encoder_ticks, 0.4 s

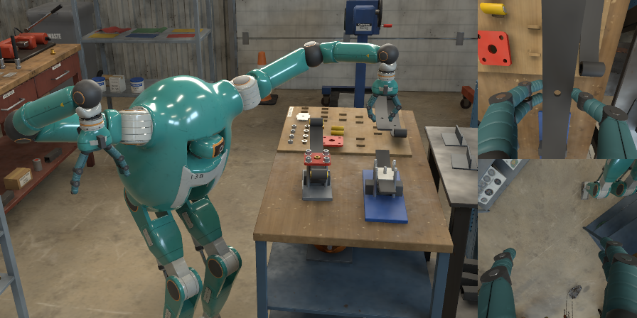R joints 127 133 -70 122 119 -113 -67, 270 -459 232, 0 0 -100, 0 100 0, 126, tips 0 -75 146, 12 74 147, -12 74 147. L joints 113 111 -84 79 -76 97 32, 427 600 151, -2 0 -100, 80 61 -2, 39, tips 0 28 145, 12 -27 146, -12 -28 146. Torso joints 381. Base. Camera 1523 -1088 886, -68 61 -41, 68 73 -4
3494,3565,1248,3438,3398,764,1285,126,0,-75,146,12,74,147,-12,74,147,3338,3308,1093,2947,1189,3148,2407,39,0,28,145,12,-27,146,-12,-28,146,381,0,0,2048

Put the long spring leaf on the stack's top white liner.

3495,3567,1248,3438,3398,764,1283,126,0,-75,146,12,74,147,-12,74,147,3463,3193,1033,2959,1195,3176,2546,24,0,1,134,12,-5,139,-12,-5,139,381,0,0,2048
